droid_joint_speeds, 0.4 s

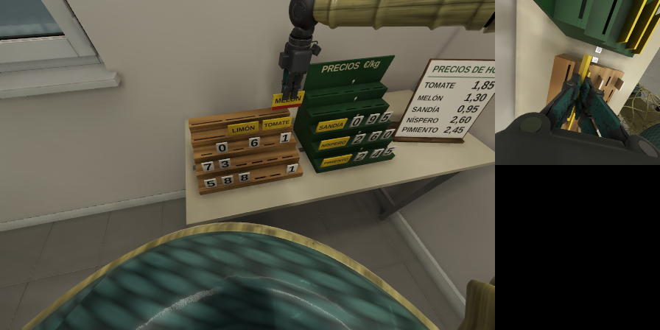R joints 120 20 70 96 -63 -79 -52, 717 65 244, 0 1 -100, -87 -50 0, 4. Torso joints 541. Base. Head 18 53. Camera 121 23 601, 57 19 -80, 31 -95 0

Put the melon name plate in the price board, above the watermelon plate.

[0.00, 0.31, -0.07, -0.03, -0.06, -0.09, -0.32, 1.00, -0.002, 0.000, 0.000, 0.000, 0.00, 0.00]
